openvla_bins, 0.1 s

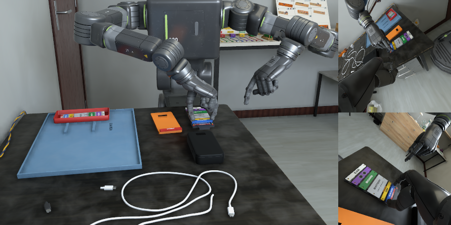R 101 12 1068, 1 94 35, 99 -5 10, 29, tips 15 17 125, 15 77 125, 6 45 63, -10 43 56, -22 42 51. L 300 -41 1075, 12 92 36, 96 -20 18, 0, tips 33 -77 94, 28 -109 121, 6 -41 64, -10 -37 59, -22 -37 55. Base. Camera 1161, -1 -94 -35

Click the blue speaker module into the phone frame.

128 129 129 128 128 128 36 128 128 128 128 128 128 128 128 128 128 128 128 128 128 128 128 128 128 128 128 128 0 128 128 128 128 128 128 128 128 128 128 128 128 128 128 128 128 128 128
